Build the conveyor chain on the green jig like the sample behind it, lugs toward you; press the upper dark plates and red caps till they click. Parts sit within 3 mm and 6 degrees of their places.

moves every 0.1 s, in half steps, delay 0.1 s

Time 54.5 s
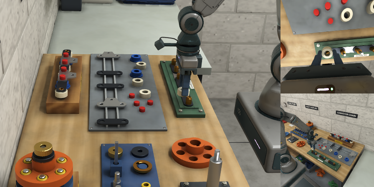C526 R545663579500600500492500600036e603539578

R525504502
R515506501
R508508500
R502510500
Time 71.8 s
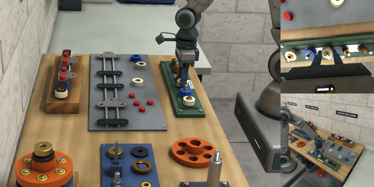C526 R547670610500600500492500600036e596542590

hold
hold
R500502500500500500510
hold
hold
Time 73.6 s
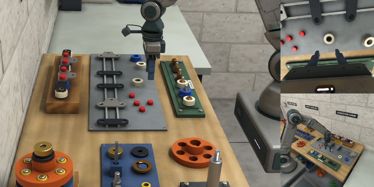C526 R517666616501600499492501600054e581549596

R459510508
R481506505
hold
hold
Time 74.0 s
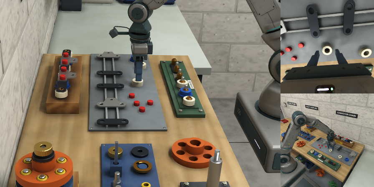C526 R509668617501600499492501600054e573554598

hold
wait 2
R500508500
R500516500
R500522500
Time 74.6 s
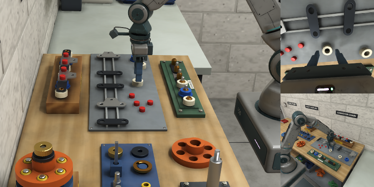C526 R509669617500600499492501600054e573554598

R500524498
R500518498
R500510500
hold
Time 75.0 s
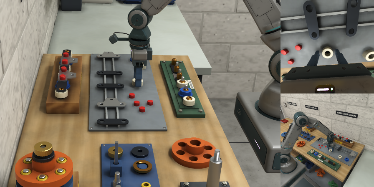C526 R508674617500600499492501600054e571556599

hold
R500500500500500500460
R500500500500500500460
R500500500500500500460
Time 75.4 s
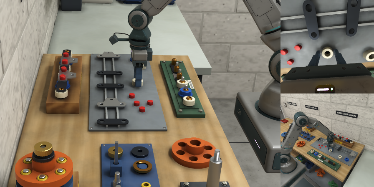C526 R509674617500600499492501600036e571556599

R500500500500500500490
R500500500500500500490
R500500500500500500490
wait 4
R502488501
R509476502
R533466509
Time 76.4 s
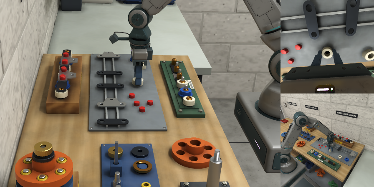C526 R509672617500600499492501600036e571556599

R561462516
R595458527
R612458531
R603464529
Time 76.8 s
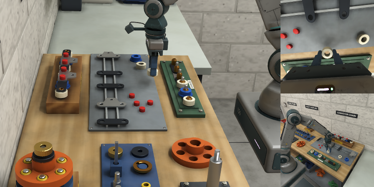C526 R524664621500600500492500600036e583548597

R581472522
R548484513
R524492507
hold
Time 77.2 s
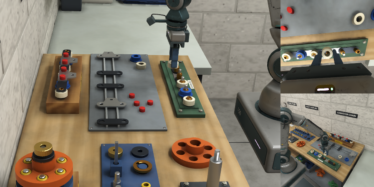C526 R539659625500600499492500600036e596542594

hold
R500500502
hold
R500500500
hold
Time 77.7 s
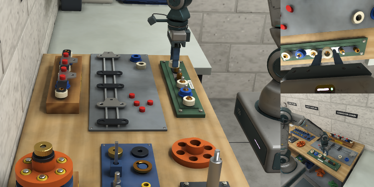C526 R540659626500600500492500600036e597542594

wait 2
R508502500
R519504502
R525506502
R525506500
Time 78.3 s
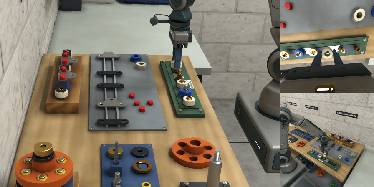C526 R542660626500600500492500600036e598542593

R516506500
R508508500
R502512500
R500516500
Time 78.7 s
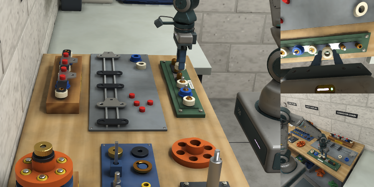C526 R545661626500600500492500600036e599541593

R500518500
R500520500
R500518500
R500516500
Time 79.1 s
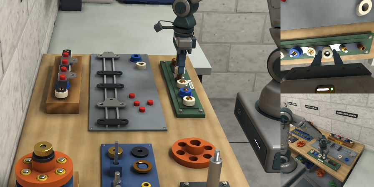C526 R545665626500600500492501600036e597542595

R500518500
R500520500
R500518500
R500514500
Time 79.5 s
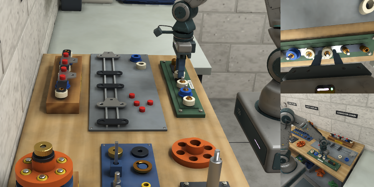C526 R545669626500600500492500600036e594544597

hold
R500502500
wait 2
R500502500500500500510
hold
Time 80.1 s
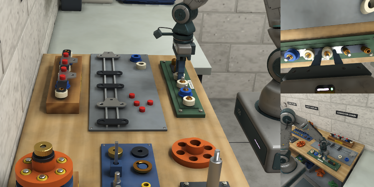C526 R545671626500600500492500600036e593544598

hold
hold
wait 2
R500484500
R499468502
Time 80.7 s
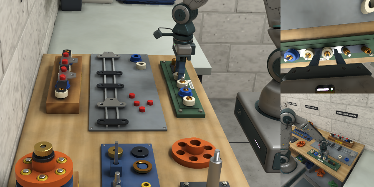C526 R545671626500600500492500600046e593544598

R489458513
R476456530500500500508
R457468553
R441482574
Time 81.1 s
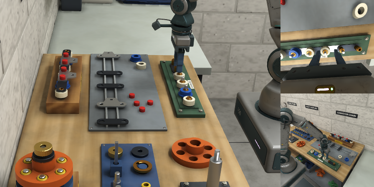C526 R543663629500600500492500600051e596543596

R432496586
R431504588
R430514587
R430520587
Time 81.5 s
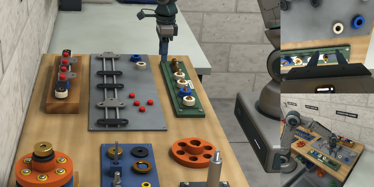C526 R529661646500600499492501600054e586550606

R432524586
R436524583
R443522571
R455520554
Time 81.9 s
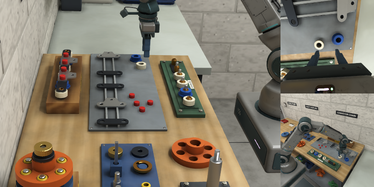C526 R514665665500600499492501600054e574563619

R474512531
R489504515
R497500505
R499500502502500500500
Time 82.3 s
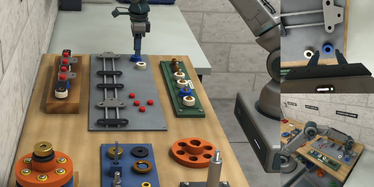C526 R507668673500600499492501600054e569571624

hold
R500500498
hold
hold
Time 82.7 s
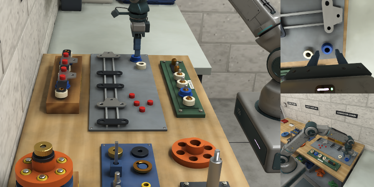C526 R507668673500600500492500600054e568571624

hold
R498508500
R496518499
R496522499
R498522499
